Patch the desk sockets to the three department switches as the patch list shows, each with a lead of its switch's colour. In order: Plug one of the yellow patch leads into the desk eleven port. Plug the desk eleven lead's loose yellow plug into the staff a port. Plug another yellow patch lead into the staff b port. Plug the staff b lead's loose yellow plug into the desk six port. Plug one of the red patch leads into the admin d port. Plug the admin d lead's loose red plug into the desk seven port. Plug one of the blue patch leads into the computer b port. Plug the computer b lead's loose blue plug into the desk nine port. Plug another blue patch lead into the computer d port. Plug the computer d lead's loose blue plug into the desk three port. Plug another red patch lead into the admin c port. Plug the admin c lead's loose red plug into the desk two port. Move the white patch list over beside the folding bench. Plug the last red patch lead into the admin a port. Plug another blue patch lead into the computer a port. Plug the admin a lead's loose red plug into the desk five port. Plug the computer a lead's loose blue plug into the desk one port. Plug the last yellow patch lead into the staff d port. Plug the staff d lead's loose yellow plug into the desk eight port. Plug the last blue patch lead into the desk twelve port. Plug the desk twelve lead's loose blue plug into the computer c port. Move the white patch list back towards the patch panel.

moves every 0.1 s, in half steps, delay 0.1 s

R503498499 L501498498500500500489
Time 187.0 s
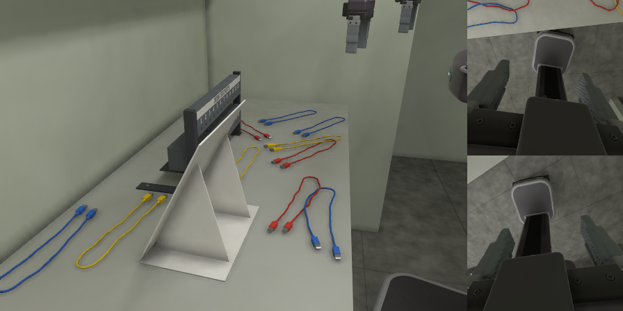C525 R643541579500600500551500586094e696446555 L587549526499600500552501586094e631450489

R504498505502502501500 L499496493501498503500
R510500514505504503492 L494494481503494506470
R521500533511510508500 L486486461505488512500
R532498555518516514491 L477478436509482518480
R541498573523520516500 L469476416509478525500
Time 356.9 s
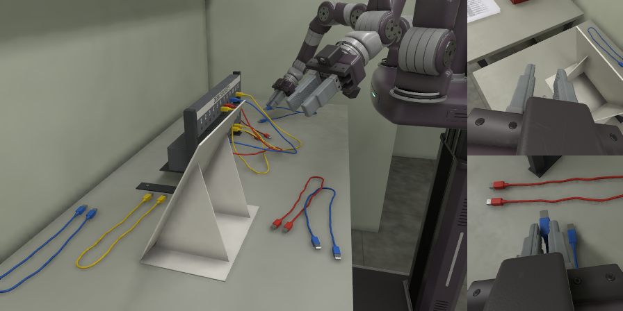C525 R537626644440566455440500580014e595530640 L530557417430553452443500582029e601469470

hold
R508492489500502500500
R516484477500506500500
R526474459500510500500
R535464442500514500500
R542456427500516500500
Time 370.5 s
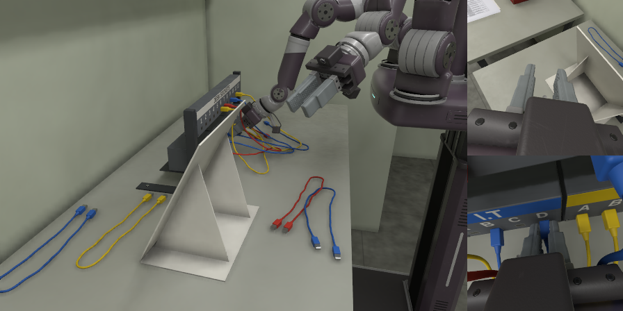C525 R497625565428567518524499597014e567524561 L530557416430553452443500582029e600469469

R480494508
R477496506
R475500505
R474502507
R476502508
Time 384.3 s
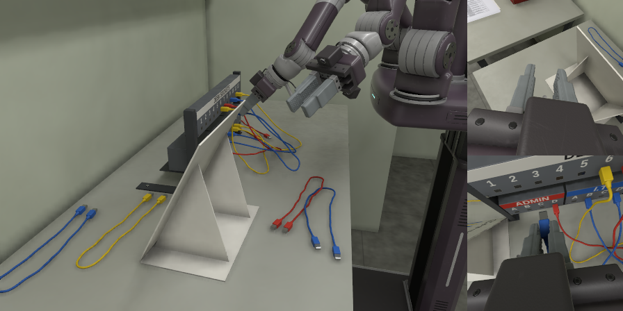C525 R504590515433572517525500597014e585500535 L530557416430553452443500583029e601469470

R462530512
R474522507498498499500
R486512506
R494504503
hold
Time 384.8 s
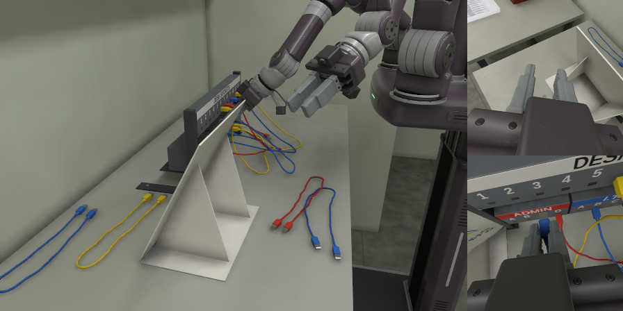C525 R496596517433573516524500597014e579508536 L529557416430553452443500583029e601469470

hold
hold
R499496502
R496496503
R491496504
R484496505
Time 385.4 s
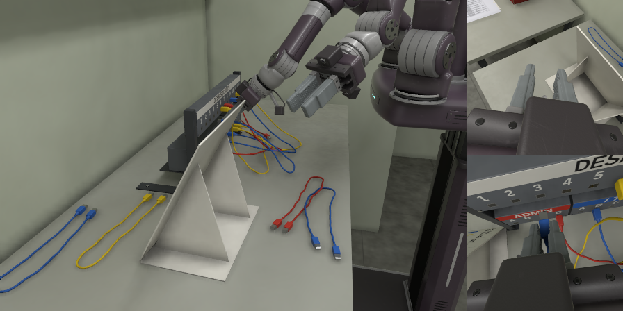C525 R495596517433573516524500597014e578509536 L530557416430553452443500582029e601469470

R483498507
R484498505
R484496505
R487498504
R491500504
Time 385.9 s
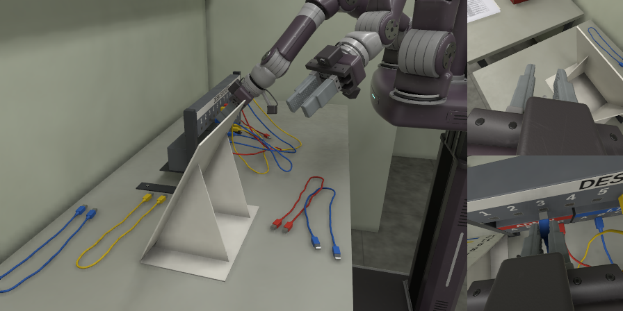C525 R490596518433573516524500597014e576512537 L529557416430553452443500583029e601469470

R491498504
R494498503
R495498502
hold
hold
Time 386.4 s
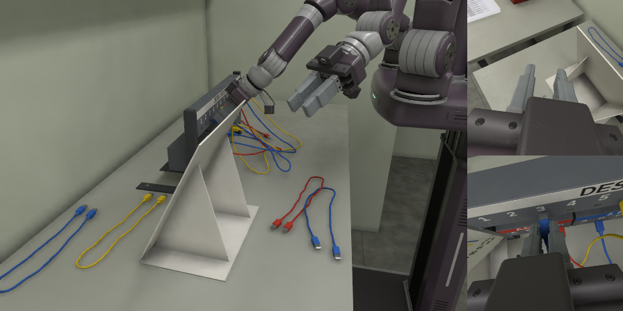C525 R488596519434573517524500597014e575513538 L530557416430553452443500582029e601469470

R492500503
R487500504
R484500505
R481502506
R482500504
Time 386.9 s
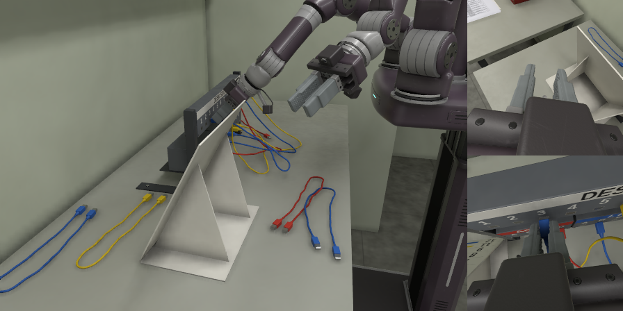C525 R487596519434573517524500597014e574515538 L530557416430553452443500582029e601469470

R483496502
R486498502
R487500502
hold
hold
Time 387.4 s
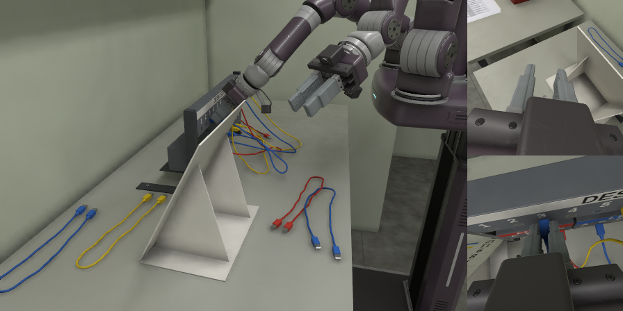C525 R486596519434573517524500597014e574516538 L530557416430553452443500583029e601469470

hold
hold
R485498503
R482498504
R479496505
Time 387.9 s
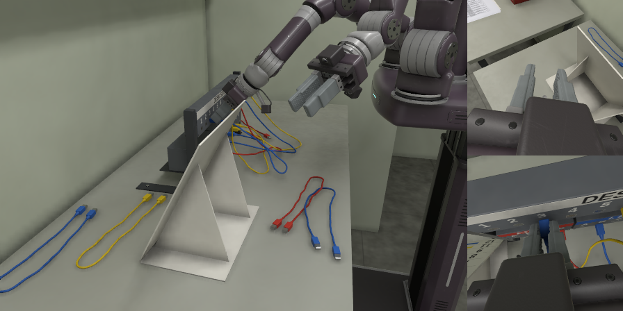C525 R486596519434573517524500597014e573516538 L530557416430553452443500582029e601469470

R478494507
R477496506
R476500503
hold
R477502506
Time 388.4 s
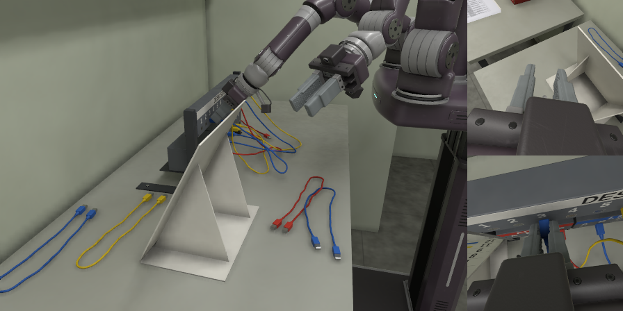C525 R486596519434574517524500597014e573516538 L531557416430553452443500582029e601469470

R477500506
R477498506
hold
hold
R482498504
R489498503
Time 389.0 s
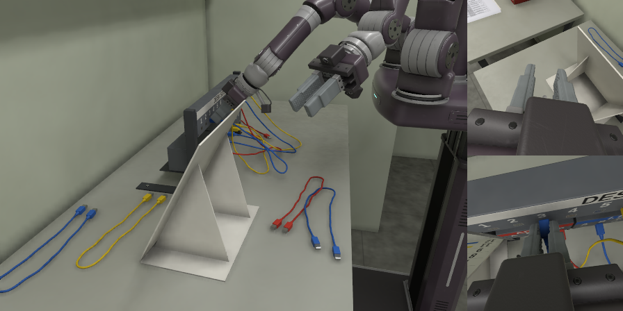C525 R486596519434574516524500597014e573516538 L531557416430553452443500582029e601469470

R495498502
R500498500499500502510
R502498501499500502509
hold
hold
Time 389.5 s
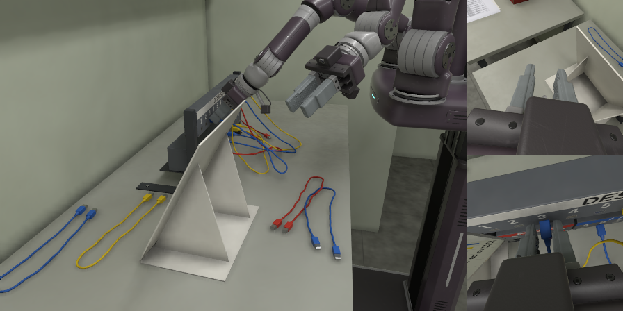C525 R486597519434573516524500597023e574515538 L529557416430553452443500583029e601469470

R504494500
R504490500
R506482501
R513468498
R522454496499500497503
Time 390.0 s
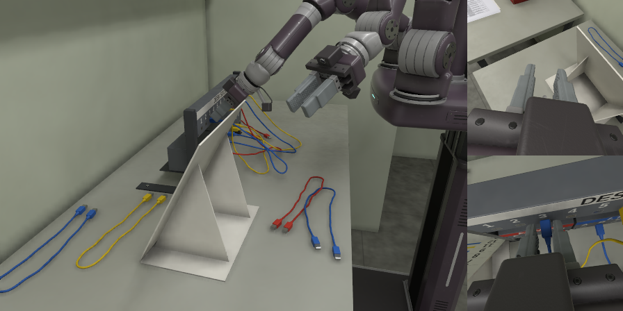C525 R487594519433573516524501597023e574513538 L529557416430553452443500582029e601469470

R542438493499500493500
R560428488498500487500
R564428486498500486500
R558438488498500486500
R543456491498500487500
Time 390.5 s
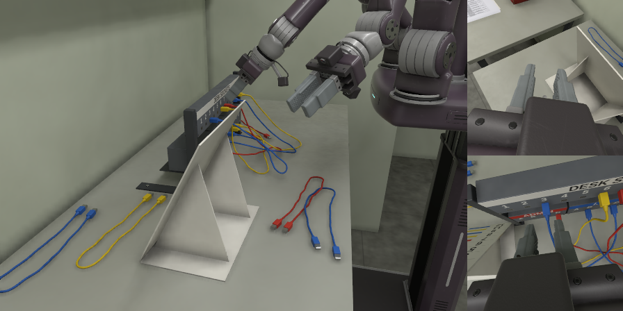C525 R499577516439578515523500597026e583498539 L530557416430553452443500582029e601469470

R527472496499500493503
R514486498
hold
hold
hold
hold
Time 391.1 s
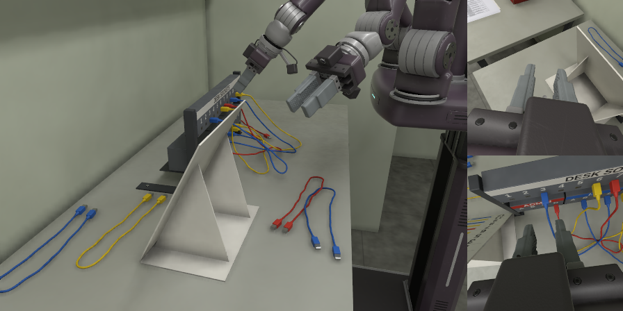C525 R504572515443581514523499597029e587492540 L530557416430553452443500582029e601469470

hold
hold
hold
R503498504
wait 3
R504496502 B501497500
B504487500
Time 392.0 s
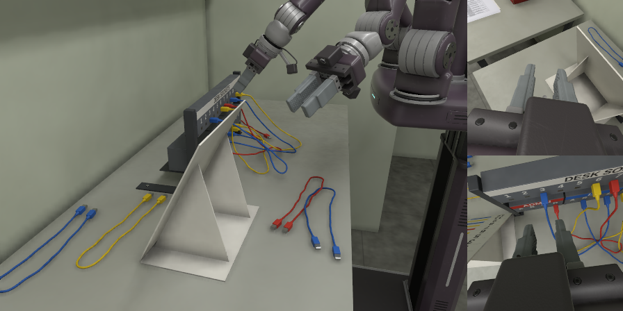C525 R504572515443581514523499597029e587492540 L530557416430553452443500582029e601469470

B507473500
R502500513498500499500 B511459500
B514450500
B515444501
B515443501
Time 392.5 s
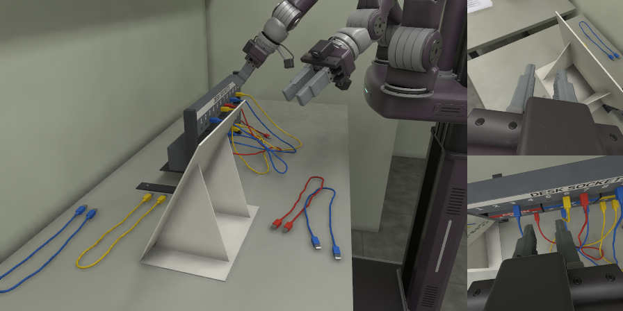C525 R504572536443581514523500597029e587491558 L530557437430553452444500583029e601469487

B515446500
B513454500
B510464500
B506476500
B503489500
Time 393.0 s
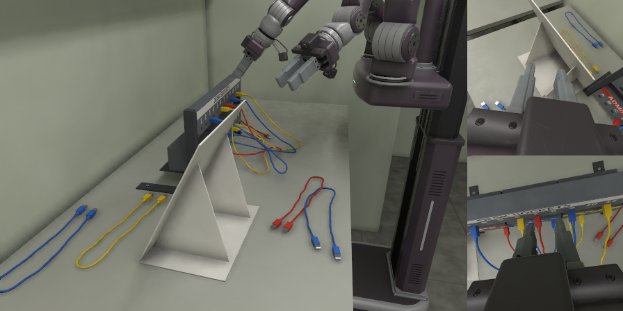C525 R503572562443581514523500597029e587492585 L529557463430553452443500582029e600469514

hold
hold
hold
R500498504
hold
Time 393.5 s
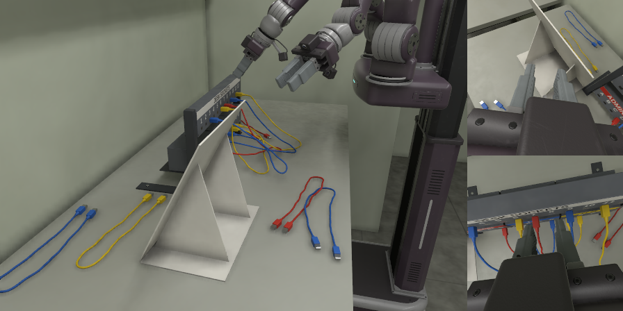C525 R503572561443581514523499597029e587492588 L529558463430553452443500582029e600469517

hold
hold
hold
hold
R494496512501500503500
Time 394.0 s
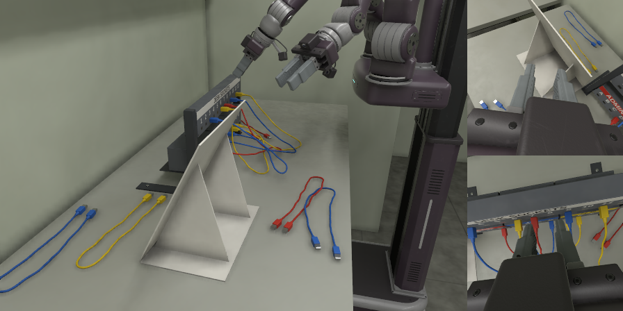C525 R503572562443581514523499597029e587492588 L529558463430553452443500582029e600469517

R483492527502500505500
R465486545503502511500
R450482562505502516497
R439478574508502520500
R432476582509502523500
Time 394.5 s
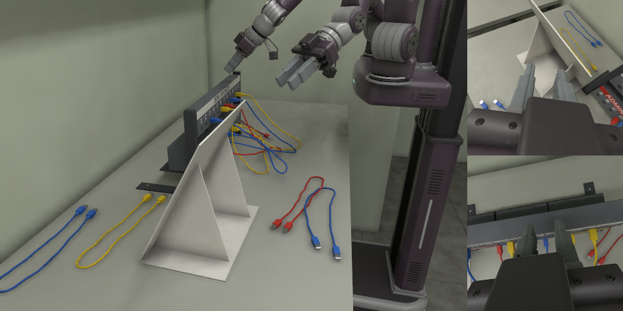C525 R494569573436575517524498597026e584492591 L529557464430553452443500582029e600469517

R431474586509502523500
R432474587509502523500
R438474589509502521500
R443474592510500519500
R447476597513498518500
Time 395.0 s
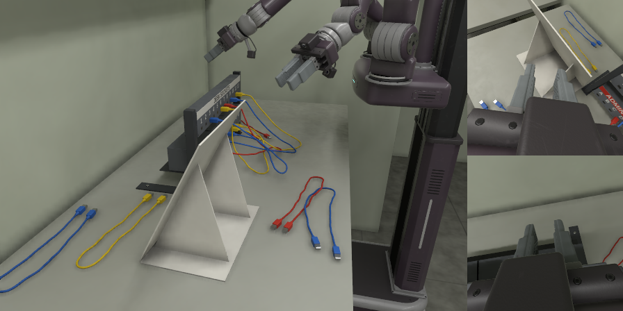C525 R475563596424561524526495596026e578495601 L529557464430553452443500582029e600469517

R453476599513498518500
R456478601514498516500
R461480601517496515500
R467482602518496514500
R471486607519494512500
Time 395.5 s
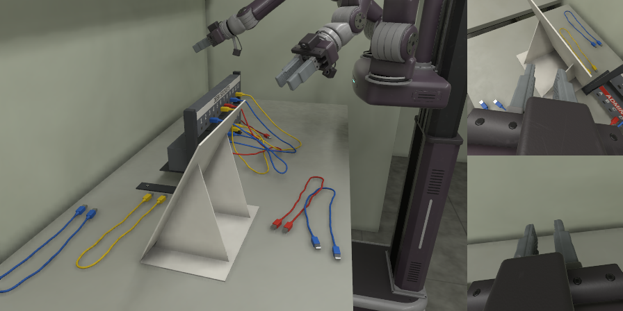C525 R462558622416546529525486596026e572499613 L529557464430553452443500582029e600469517

R476490607520492510500
R482492608522492509500
R489498607526492507500
R495504608527490505500
R501510606528484503500
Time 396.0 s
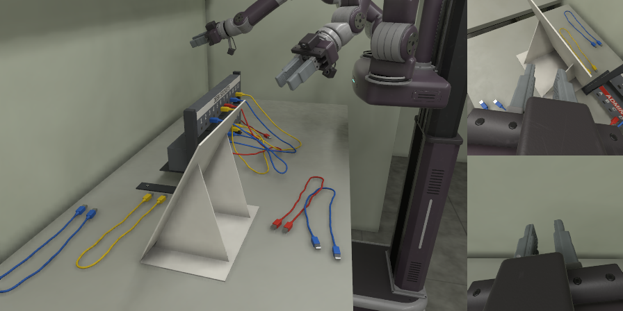C525 R457558651411534531520467593026e569504627 L529557464430553452443500582029e600469517

R506520600531480501500
R512532581535474498500
R517542558534466495500
R522552523529460492500
R527560492523456490500
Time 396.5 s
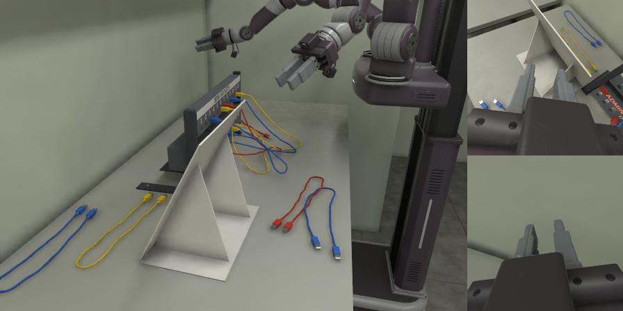C525 R459566673406528518498441581026e570513644 L529557464430553452443500582029e600469517

R531564462515454488500
R537568442510454485500
R541568429507452483500
R549570424503452481500
R555568420501454480500
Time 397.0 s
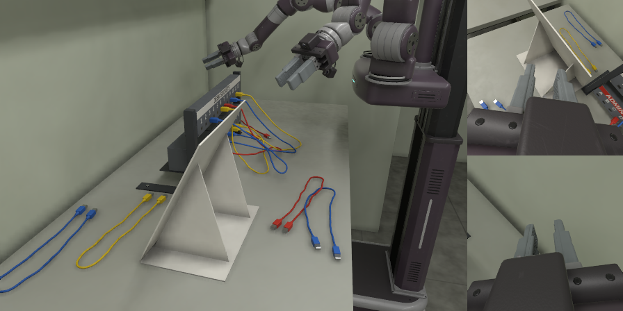C525 R468585661410540482459436564026e570518651 L529557464430553452443500582029e600469517

R561568417500456478500
R568562418497456476500
R573560421496458473500
R577556425496460473500
R583554428496460473500
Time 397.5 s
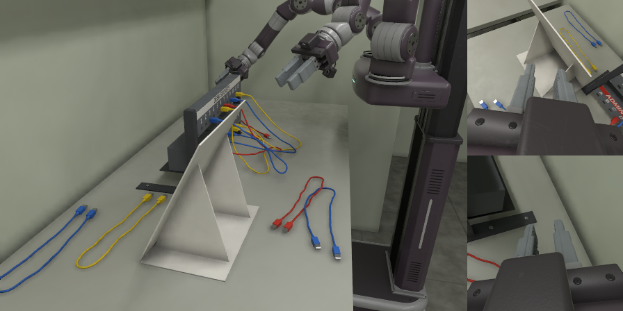C525 R485603640434557451425450543026e569521652 L529557464430553452443500582029e600469517

R589550434497462471500
R596546437497462467500
R599540444498462465500
R603538450499462463500
R605538455501464464500
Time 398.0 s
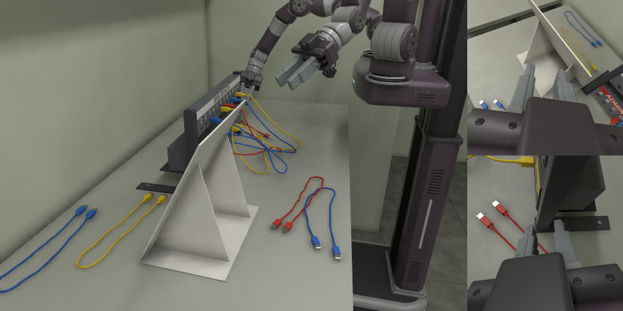C525 R510616624473569433404476514026e567523649 L529557464430553452443500582029e600469517

R601540458500466466500
R578546466500474475500
R550550478499482484500
R526544489500490491500
R509530496
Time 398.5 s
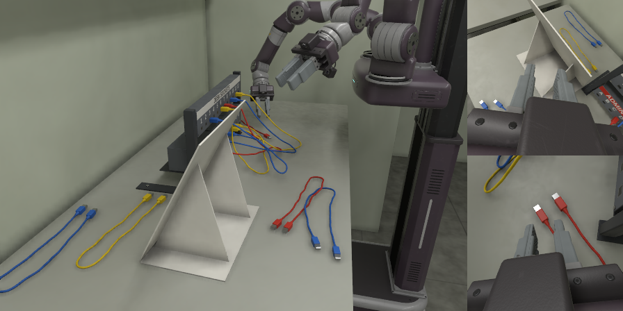C525 R530629616506572431400500491026e565530646 L529557464430553452443500582029e600469517

R503512499
R503502499
hold
hold
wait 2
R503502495500500500503
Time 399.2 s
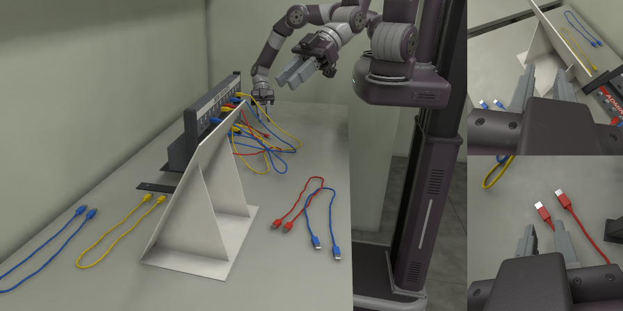C525 R530632616507572431400500491026e564533646 L529557464430553452443500582029e600469517

R505508487500500500509
R507518474
R509528466499500502504
R507532470
R507530479
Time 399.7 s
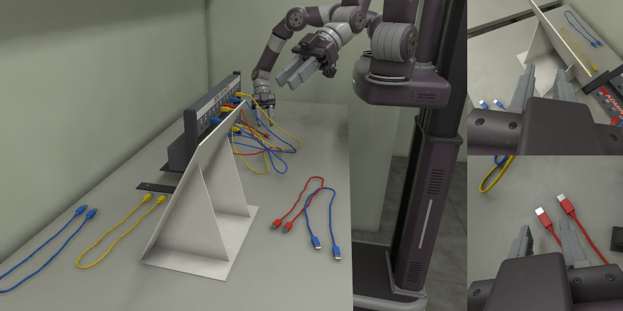C525 R531636611507572431400500491039e563536643 L529557464430553452443500582029e600469517

R505528487
R504526493
R504518497
R502510501
hold
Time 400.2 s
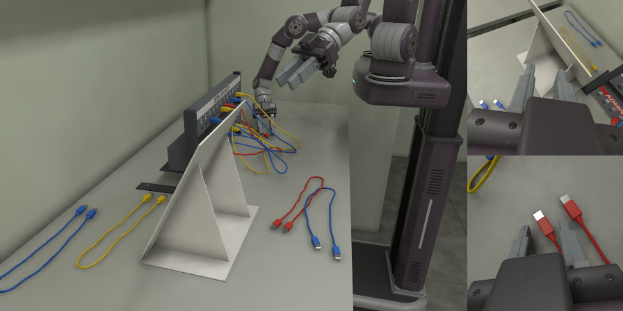C525 R532643607506572431400500491038e562542641 L529557464430553452443500582029e600469517

hold
hold
hold
R502502501
R502500501501500498461
hold
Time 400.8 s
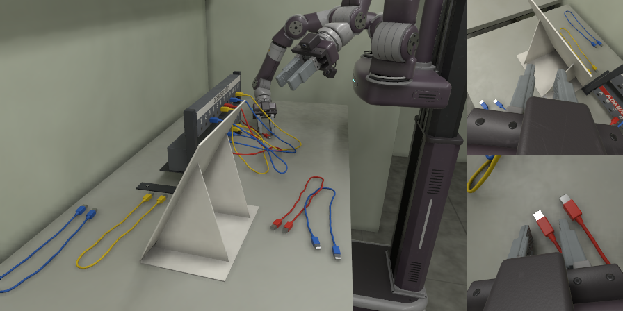C525 R532643607506572430400499491039e562543641 L529557464430553452443500582029e600469517

hold
R504498500
hold
R502490501
R502478501
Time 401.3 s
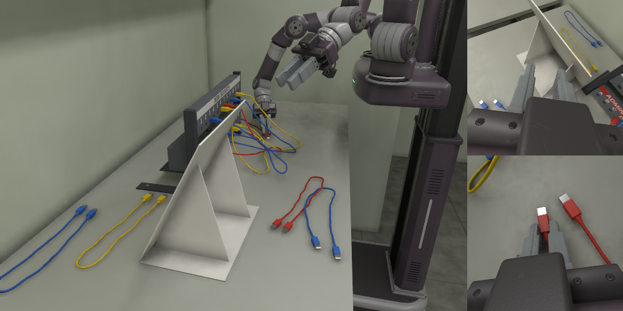C525 R532643607507572431400500491014e562543641 L529557464430553452443500582029e600469517

R502460501
R502446501
R503440499500500500500
R501440498
R500454500
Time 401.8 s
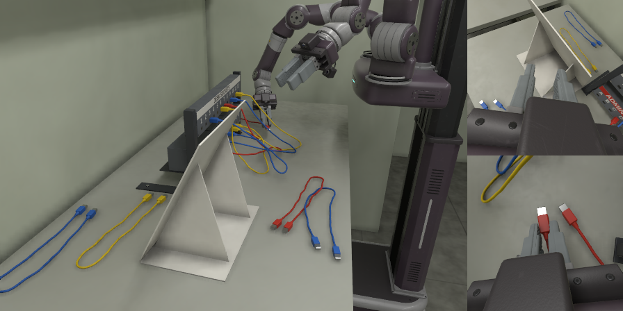C525 R532633607506572431400500491014e563532640 L529557464430553452443500582029e600469517

R502472501
R504486502
hold
hold
hold
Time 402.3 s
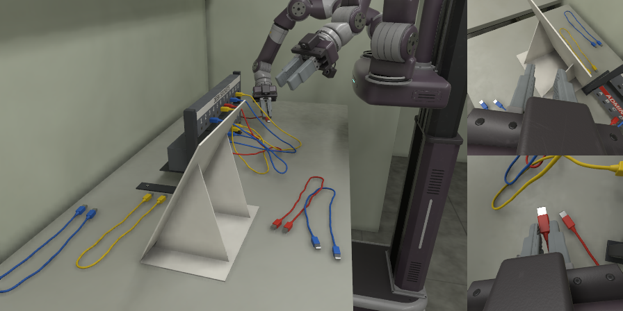C525 R532626607507572431400500491014e564526640 L529557464430553452443500582029e600469517

hold
hold
R501500498
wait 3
R511494506500504500500
R522488509500510500500
